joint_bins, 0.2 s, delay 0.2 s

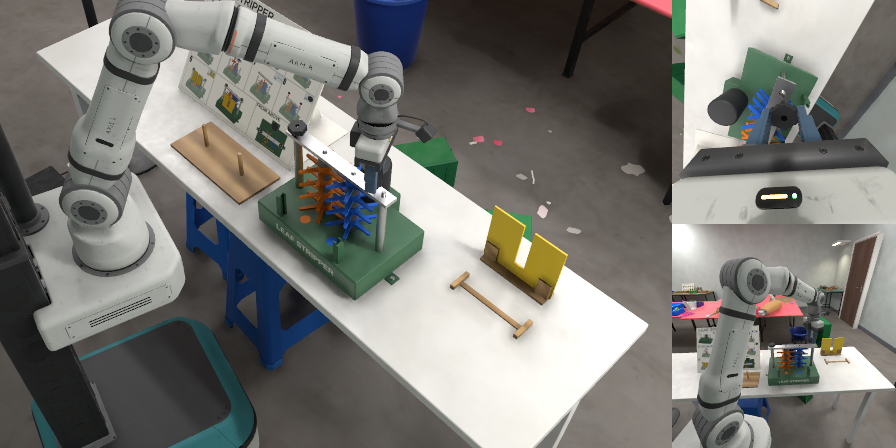R joints 31 18 93 0 69 -162, 506 -266 255, 0 0 -100, -75 -66 1, 35. Torso joints 431. Base. Camera -46 -1087 1252, 33 57 -75, 87 -49 1

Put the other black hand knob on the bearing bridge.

128 131 126 128 127 128 57 128 128 128 128
